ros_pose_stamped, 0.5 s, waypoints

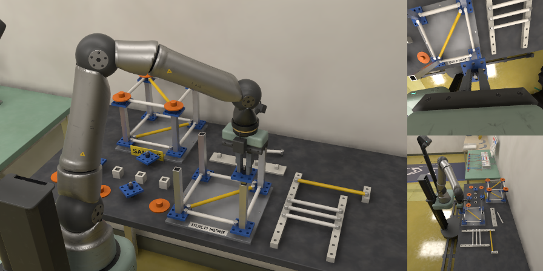R 320 -338 241, 0 -1 -100, -11 -99 1, 15. Base. Camera -714 -633 1032, 78 31 -54, 36 -93 -2
pose: {position: {x: 0.3203, y: -0.3380, z: 0.2410}, orientation: {x: 0.998, y: -0.055, z: 0.002, w: 0.006}}
gripper: {position: 0.0152}
base: {forward: 0.0000, left: 0.0000, turn_left: 0.000}

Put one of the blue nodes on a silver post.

pose: {position: {x: 0.3204, y: -0.3379, z: 0.2167}, orientation: {x: 0.998, y: -0.055, z: 0.002, w: 0.006}}
gripper: {position: 0.0000}
